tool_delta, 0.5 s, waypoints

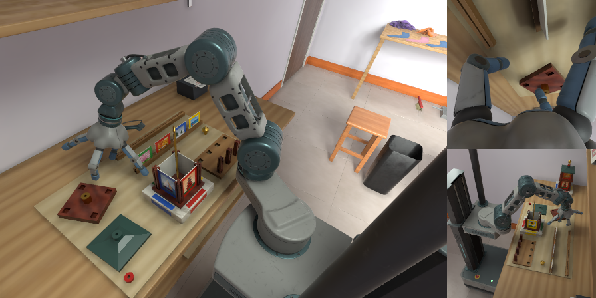R -331 583 519, -27 95 -15, -10 -18 -98, 84, tips 0 -45 157, 126 0 136, 0 58 157, -124 0 137. Base. Camera 655, 5 68 73, 100 -8 0

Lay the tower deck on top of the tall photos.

R496517484501500502500t500500500m500499500r499500499 B500500500
